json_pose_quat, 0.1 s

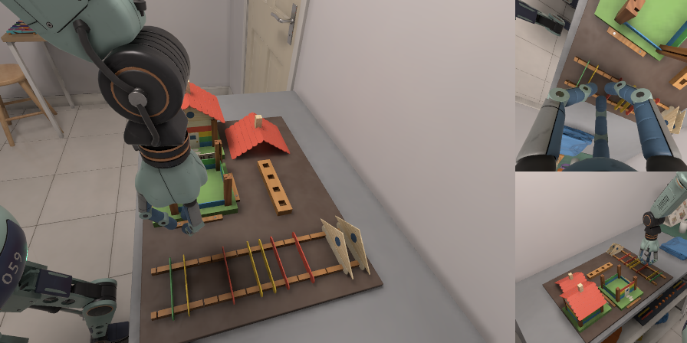R 383 -64 947, 0 1 -100, 100 0 0, 13, tips 0 -15 146, 13 7 146, -12 7 146. Base. Camera 409 -334 1320, 25 67 -70, 96 -27 8
{"arm": {"position": [0.383, -0.064, 0.947], "rotation": [0.002, -0.707, -0.708, -0.003], "gripper": 0.013, "thumb": [0.000, -0.015, 0.146], "index": [0.013, 0.007, 0.146], "middle": [-0.012, 0.007, 0.146]}, "base": [0.000, 0.000, 0.000]}

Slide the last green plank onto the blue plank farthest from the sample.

{"arm": {"position": [0.357, -0.107, 0.922], "rotation": [-0.001, -0.705, -0.709, 0.002], "gripper": 0.014}}
